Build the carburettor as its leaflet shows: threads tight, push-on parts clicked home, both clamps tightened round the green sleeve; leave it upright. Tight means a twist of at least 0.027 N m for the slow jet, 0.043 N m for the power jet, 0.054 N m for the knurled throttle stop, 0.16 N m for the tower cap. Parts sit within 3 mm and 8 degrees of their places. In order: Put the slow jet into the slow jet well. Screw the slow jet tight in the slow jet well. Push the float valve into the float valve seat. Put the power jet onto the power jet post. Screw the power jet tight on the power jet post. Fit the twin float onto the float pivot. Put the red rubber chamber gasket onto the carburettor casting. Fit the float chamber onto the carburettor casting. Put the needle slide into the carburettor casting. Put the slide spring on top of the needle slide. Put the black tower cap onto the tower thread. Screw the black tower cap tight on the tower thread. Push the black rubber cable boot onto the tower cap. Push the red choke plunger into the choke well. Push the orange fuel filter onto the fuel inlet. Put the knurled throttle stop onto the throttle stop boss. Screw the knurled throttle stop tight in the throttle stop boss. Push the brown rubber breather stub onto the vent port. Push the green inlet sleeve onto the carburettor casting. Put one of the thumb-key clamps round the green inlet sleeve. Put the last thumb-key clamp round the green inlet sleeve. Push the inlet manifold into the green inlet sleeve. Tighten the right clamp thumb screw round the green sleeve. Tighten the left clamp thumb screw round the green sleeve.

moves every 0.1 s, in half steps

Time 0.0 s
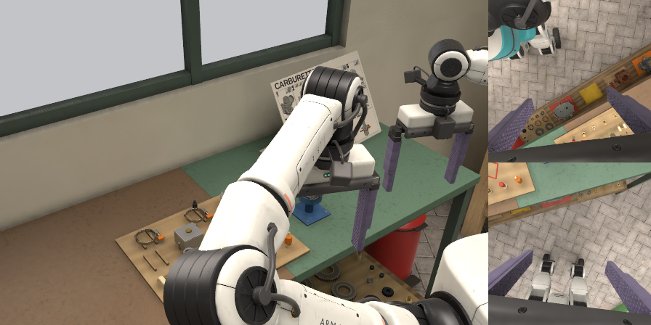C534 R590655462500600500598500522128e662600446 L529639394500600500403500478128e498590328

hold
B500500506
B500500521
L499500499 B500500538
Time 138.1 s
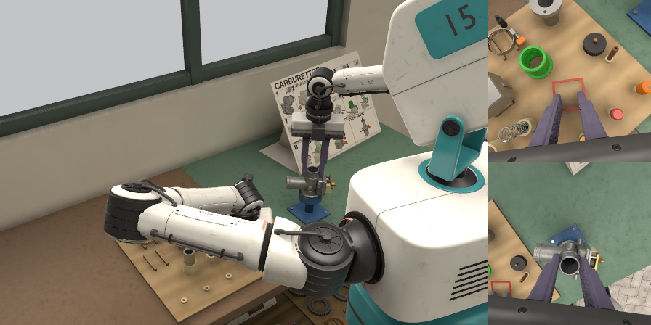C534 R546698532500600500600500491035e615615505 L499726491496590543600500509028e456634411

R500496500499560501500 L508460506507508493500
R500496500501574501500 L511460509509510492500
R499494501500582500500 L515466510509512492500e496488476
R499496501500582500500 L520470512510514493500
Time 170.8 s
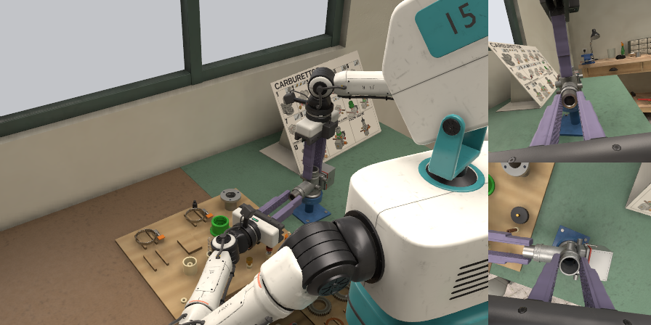C534 R546698532499600500565500576035e618624509 L534705517564499577577501436026e478697391

L511500512
hold
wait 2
L500500500500500500514
hold
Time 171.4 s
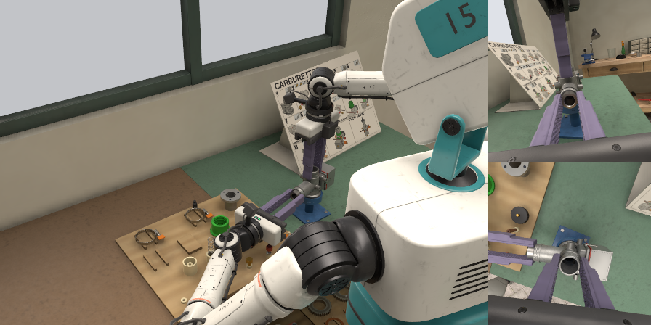C534 R546698532499600500565500576035e618624509 L535705518564500577577501436026e479698393

hold
hold
hold
hold
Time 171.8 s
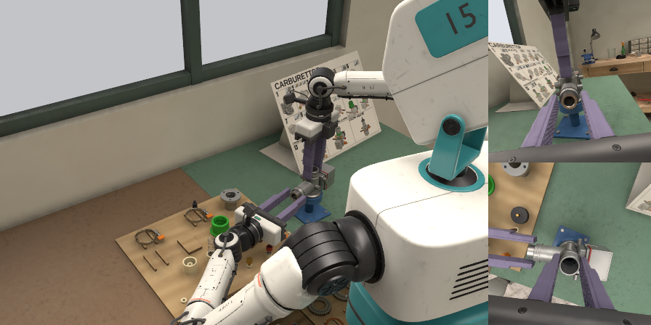C534 R546698532499600501565500576035e618624509 L535705518564500577577501436040e479698393

L492502491497500500500
L475502474494500503500
L463498458486502511492
L454496450473502524500
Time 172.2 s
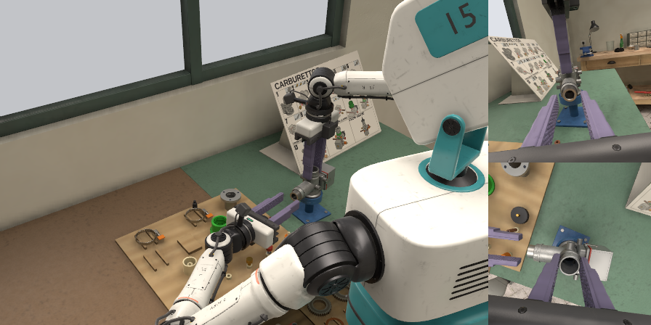C534 R546698532499600501565500576035e618624509 L530705513564506576576500436040e472691388

L451490452464502529500
L455486462466500528500
L461482471467500526500
L457478472463500528500
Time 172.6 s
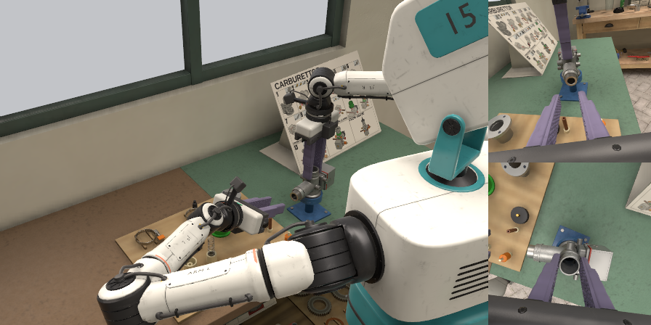C534 R546698532499600501565500576035e618624509 L519702503559543569576500435032e456662387

L447474471458500532500
L440472469455500534500
L437472466454498536500
L431474463455498534500
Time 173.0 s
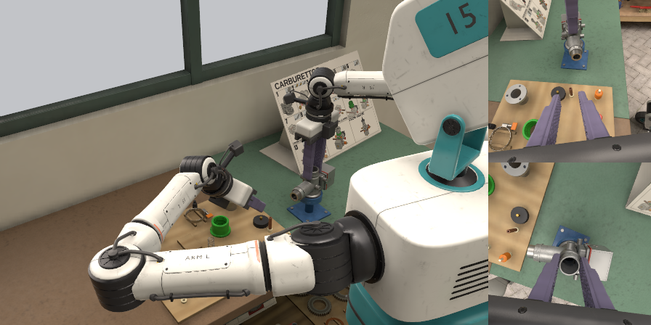C534 R546698532499600501565500576035e618624509 L506696495542576550578499437032e454650390

L429476460457500536500
L424484456457500536500
L426494455455500534500
L430514456455500534500
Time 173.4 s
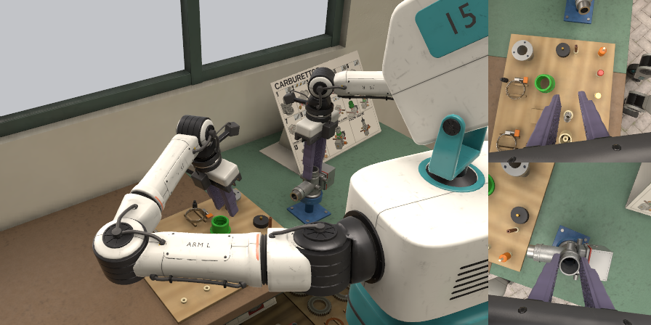C534 R546698532499600501565500576035e618624509 L488693486518596522579499439032e454645400

L439530459457500533500
L458540471466500528500
L480544485478502518500
L494532494489502508500
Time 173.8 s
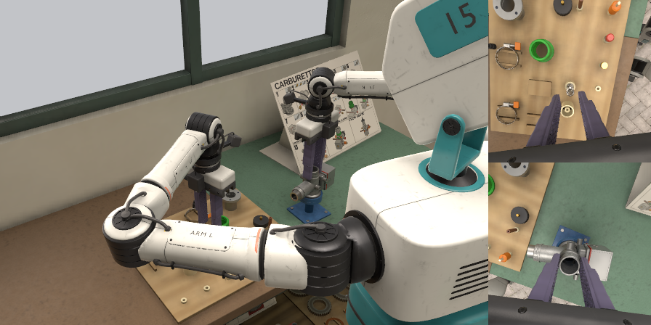C534 R546698532499600500565500576035e618624509 L480701480501600502579500439032e455645409

hold
L503502500
hold
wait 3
L501502501
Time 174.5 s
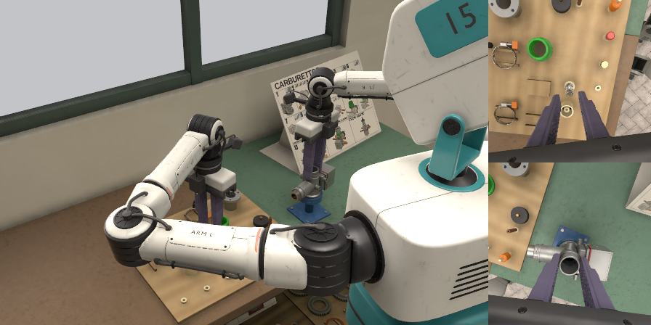C534 R546698532499600501565500576035e618624509 L480702480500600500579500439032e455645410

hold
L501500501
hold
hold
L500516500
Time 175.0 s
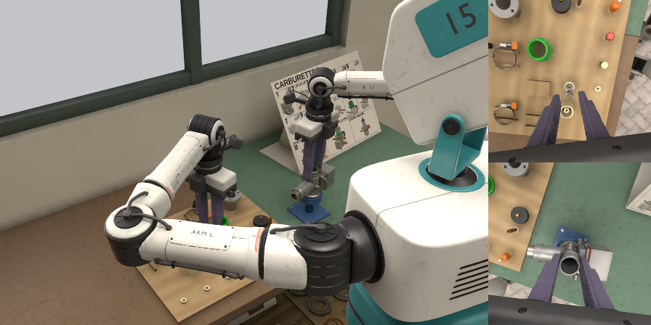C534 R546698532499600501565500576035e618624509 L481702480500600500579499439032e455646410

L500532500
L500538500
L500536500
L500528500500500503500
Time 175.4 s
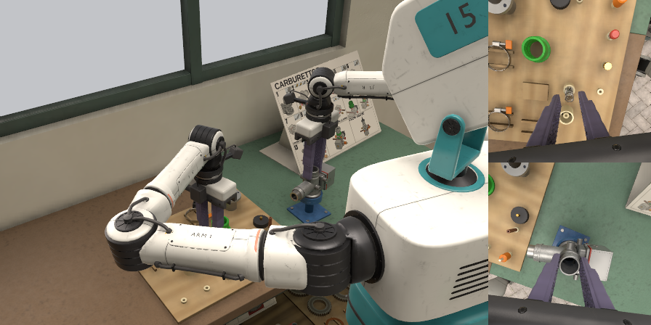C534 R546698532499600501565500576035e618624509 L481710480501600500579499439032e456648410

L499520501
L501512501
hold
hold
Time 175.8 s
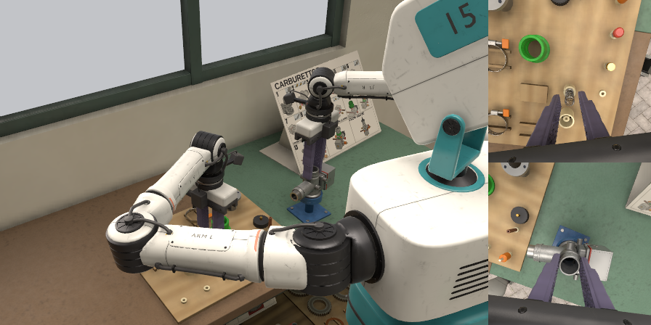C534 R546698532499600501565500576035e618624509 L481713480499600500579500439032e456649410

L500498500500500500468
hold
hold
hold
hold
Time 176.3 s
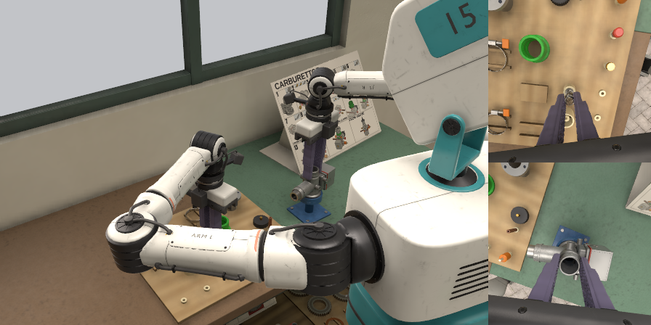C534 R546698532499600501565500576035e618624509 L481713480499600500579500439015e456649410

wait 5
L499500501
hold
hold
L500480500
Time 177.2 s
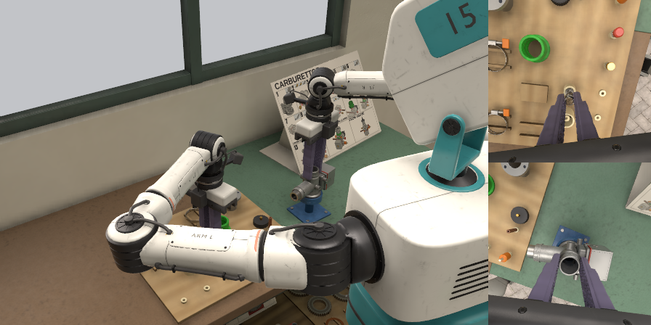C534 R546698532499600501565500576035e618624509 L480712480500600499579500439015e456649410

L500462500501500499500
L506452503509500492500
L514454509517500486500
L531464518527500476500
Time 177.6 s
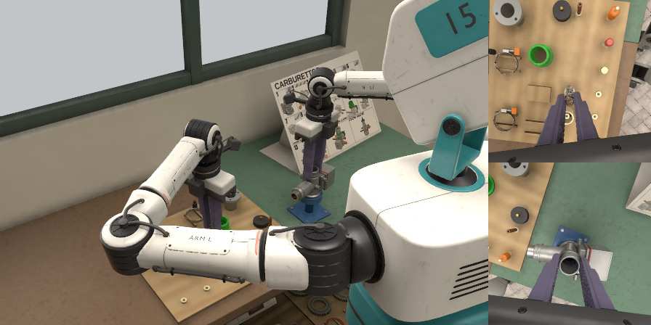C534 R546698532499600501565500576035e618624509 L482703481505600507579500439015e455646406

L548476524536502468500
L555486525539502465500
L557496525540502464500
L556504524543502464500
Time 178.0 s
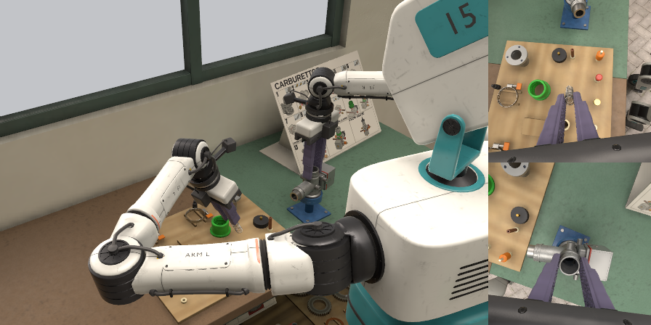C534 R546698532499600501565500576035e618624509 L493700486529590534578499437015e453648392

L553510521543502464500
L551512515542502463500
L546514514540500464500
L537514512539500468500
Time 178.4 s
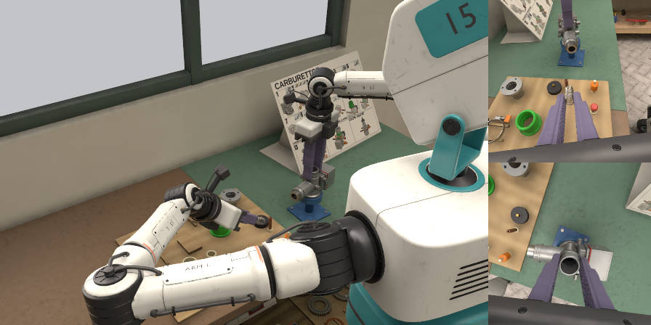C534 R546698532499600501565500576035e618624509 L506702490552560560576498436015e455648378

L529514510536500471500
L527514510534500472500
L527512513533500474500
L529510519533500474500e517576500
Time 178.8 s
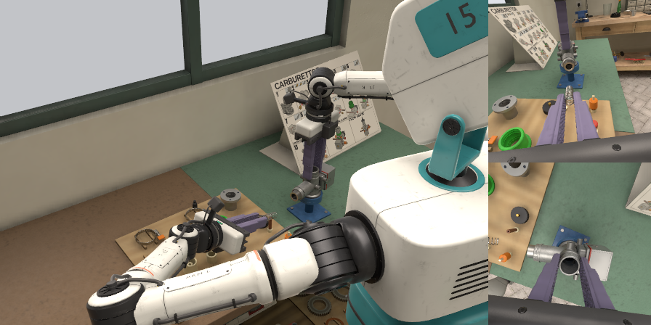C534 R546698532499600501565500576035e618624509 L511705492561535571576498435015e456654376

L536506532537500472500e531610506
L542504540536498471500
L539500540527498479500
L532498533514498489500
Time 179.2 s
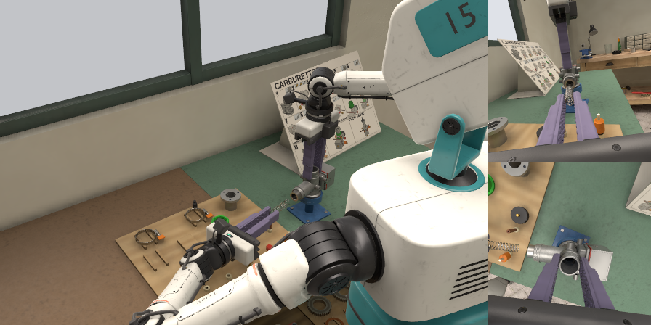C534 R546698532499600500565500576035e618624509 L520705501565502576576500435015e464678379

L519498520506500494500
hold
hold
hold
L504500504
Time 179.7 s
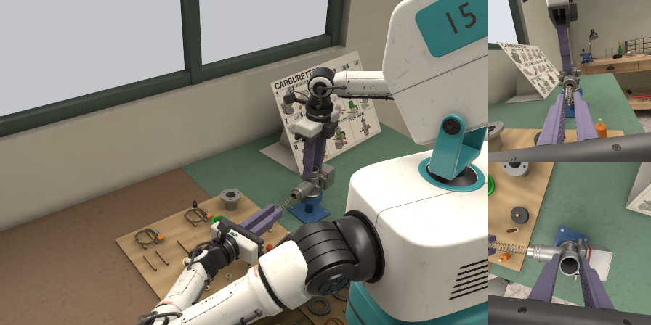C534 R546698532499600501565500576035e618624509 L521705503565500576576500435015e466681381

L507500507499500501500
L510500510
L510500510
L511500512
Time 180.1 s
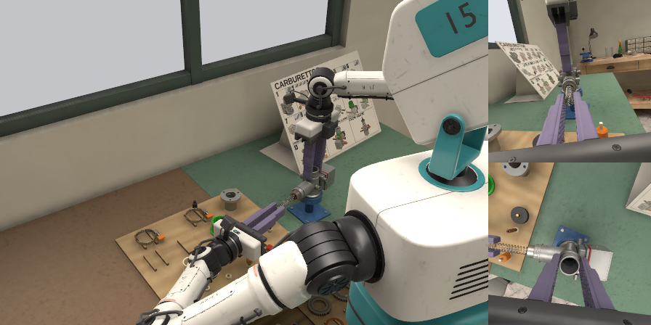C534 R546698532499600501565500576035e618624509 L523705505565501576576500435015e466682383

L510500513
L512500516
L517500520
L519500523
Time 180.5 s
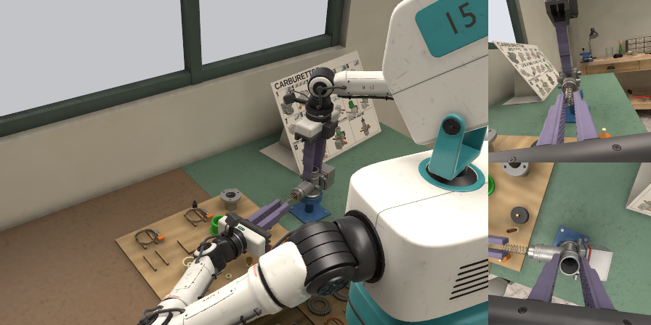C534 R546698532499600501565500576035e618624509 L526705508565501576576500435015e467684386

L518502522
L518502522
L519502523
L521500524
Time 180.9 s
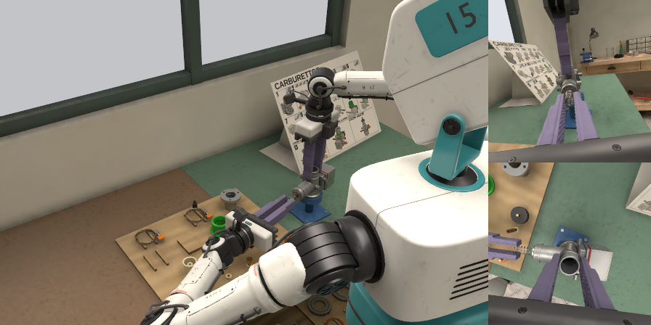C534 R546698532499600501565500576035e618624509 L530705513565501576576500435015e469686391

L521500522
L519500520
L515500519
L510500510
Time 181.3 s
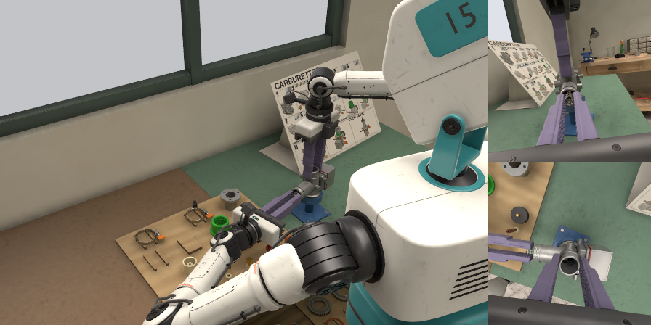C534 R546698532499600501565500576035e618624509 L534705518565501576576500435015e470688396

L503500503
hold
hold
L500500500500502500515
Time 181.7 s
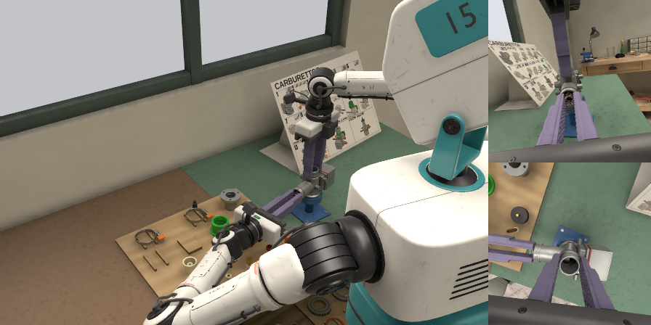C534 R546698532499600501565500576035e618624509 L535705518565501576576500435015e470688396

hold
hold
hold
hold
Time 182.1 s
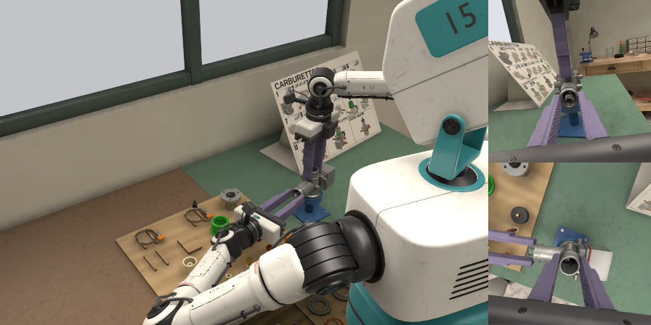C534 R546698532499600501565500576035e618624509 L535705518565501576576500435030e470688397

hold
L493502493499500501500
L481502480496500501500
L465502470486500505526
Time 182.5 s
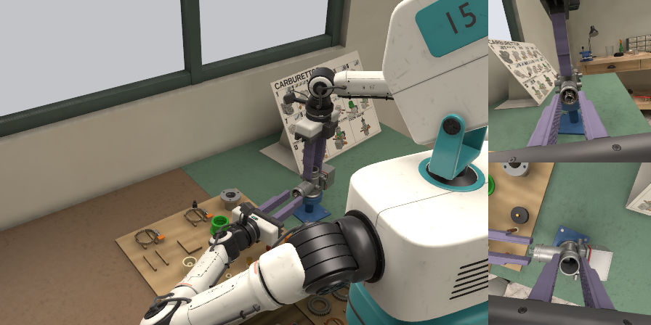C534 R546698532499600500565500576035e618624509 L533705516565503576576499435030e469686395

L453506465470500512500
L445506466460498516500
L440506469457496516500
R501502501500500497510 L440504472459496518500e466392499
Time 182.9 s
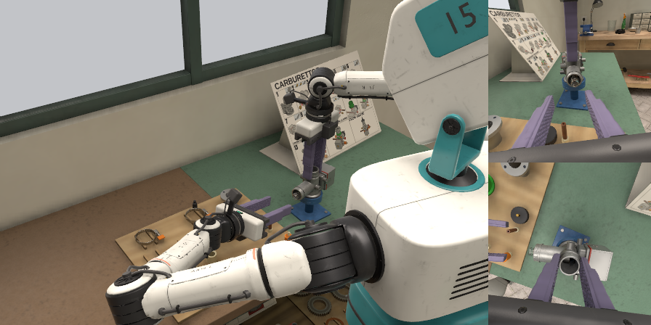C534 R546698532499600501565500576035e618624509 L521707508562529573578490438056e457663392

L445504478460494516500e480414502
L449504482459492515500e488428511
L454504489457492519500e493436521
L459504495454490522500
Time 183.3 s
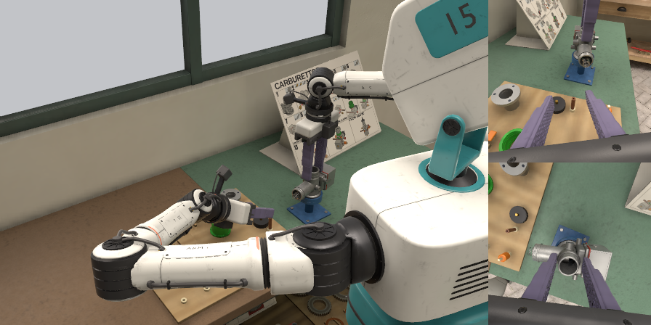C534 R546698532500600500565500576045e617624509 L510707504553558562582482446056e453646394

L467504504454488522500
L477504511454486522500
R500500500500508500500 L493506518454484525500
R500500500500518500500 L504506524456484526500
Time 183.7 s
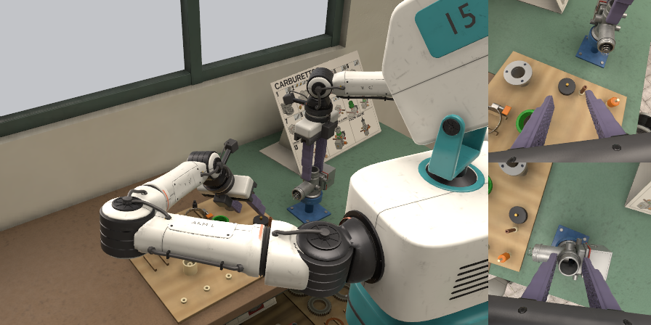C534 R546698532501600501567499574045e617624509 L505708506535584542590481462056e455637409

R500500500501528501500 L512508530457484527500
R500500500501536501500e501490499 L521512533460484527500
R500500500500536500500 L526518533461484529500
R500498500499528501500 L528524532463484528500
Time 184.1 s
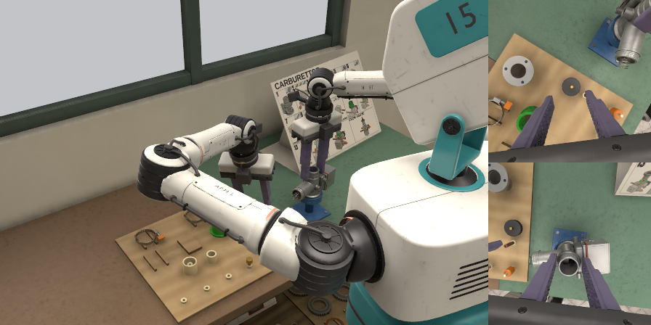C534 R546698532500600501583499556045e617622508 L509711513513598515597491478056e468629437

R500500500499518501500 L522526520471486522500
R500500500 L514526509483490517500
L503518503493496510500
hold
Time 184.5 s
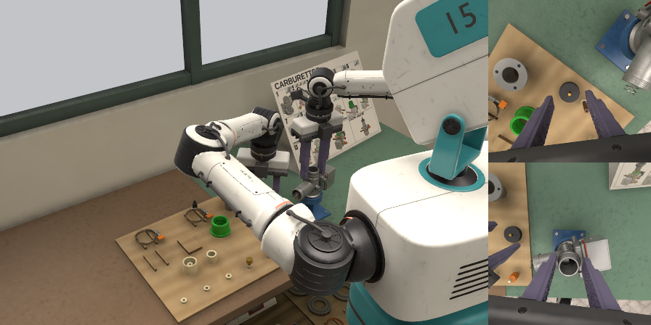C534 R546698532500600501587500549045e617622508 L512716516499600500599501486056e481629450

L500502500
hold
hold
L500512500
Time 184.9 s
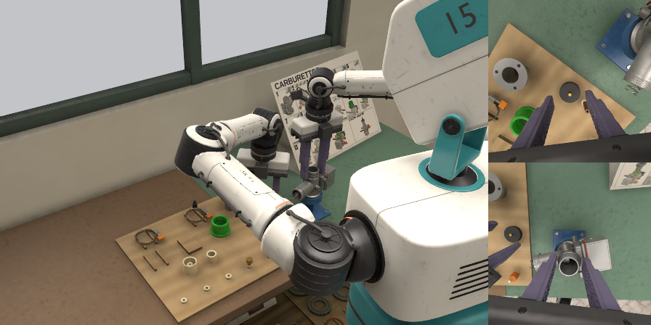C534 R546698532500600501587500549045e617622509 L511717516499600500599501486056e481630450

L500528500499500499500
L503538500
L503538500
L500532500501500499500
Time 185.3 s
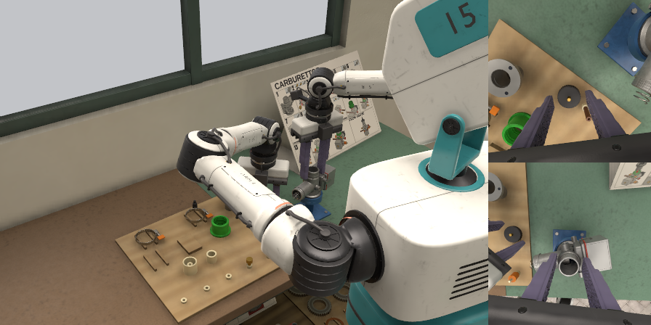C534 R546698532500600501587500549045e617622509 L512724516500600499599500486056e481634452

L499522501
L500514500
hold
hold
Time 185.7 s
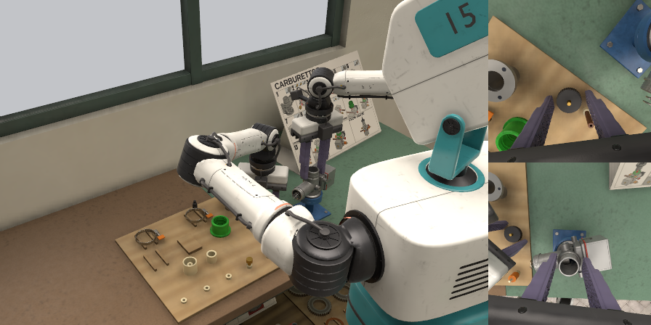C534 R546698532500600501587500549045e617622509 L512727516500600500599500486056e481635452

R500500500500500500460 L499500499500500500460
R500500500500500500460 L499500499500500500460
R500500500500500500460 L500500500500500500460
hold
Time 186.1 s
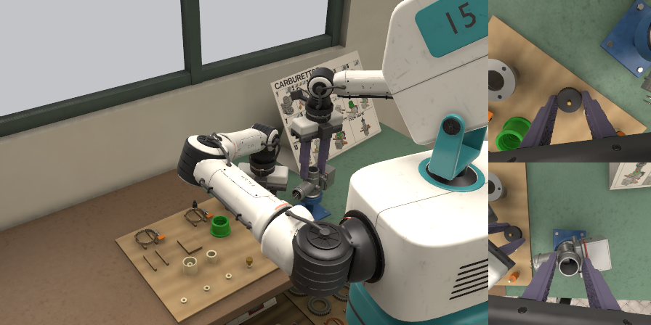C534 R546698532500600501587500549045e617622509 L512727516500600500599500486041e481635452

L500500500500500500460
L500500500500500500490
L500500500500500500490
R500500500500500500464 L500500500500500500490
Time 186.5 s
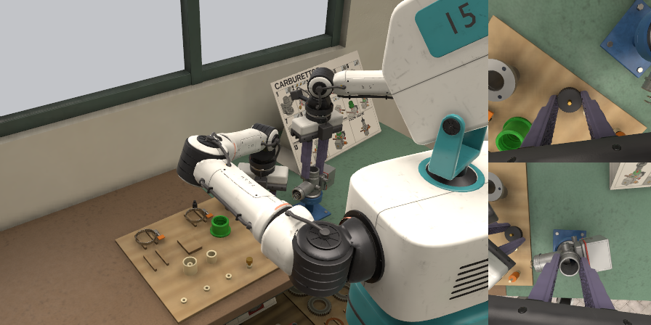C534 R546698532500600500587500549034e617622509 L512727516500600500599500486041e481635452

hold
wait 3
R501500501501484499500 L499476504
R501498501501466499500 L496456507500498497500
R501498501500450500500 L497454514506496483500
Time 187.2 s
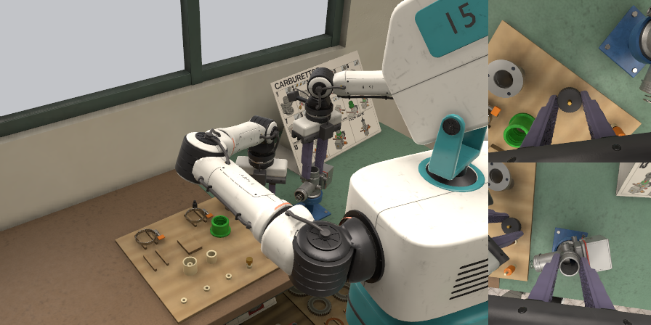C534 R546698532500600500577500564034e617623509 L511721517503600501599497487041e480633451

R501498501500442500500 L500464520513496468500
R501500501501448499500 L504474518519494457500
R501500501503460497500 L511480512521492452500e445530439
R501500501501478499500 L514482506522492451500e449534438
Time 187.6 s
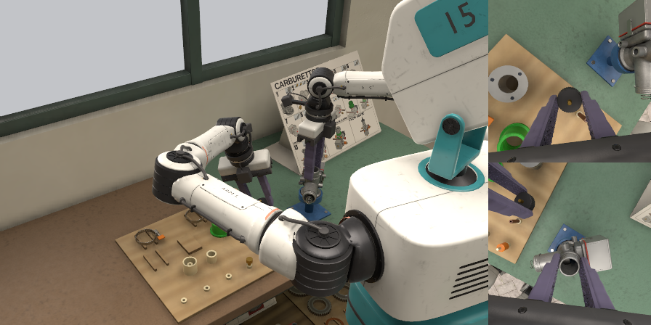C534 R546698532500600500550500586034e618624509 L513715520534593516594467489041e470637441

L517484503524492452500
L521484499524490452500
L523484495525490454500
L527484488528488457500
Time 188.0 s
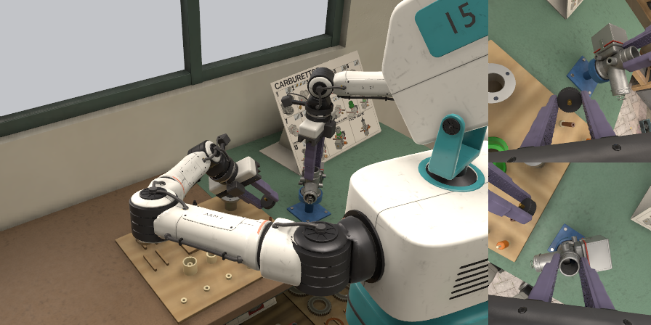C534 R546698532500600500549500587034e618624509 L517712520562570535578439486041e461648426

L531484481531486460500
L539486471536482465500
L545488466539478474500
L547490463540472487500
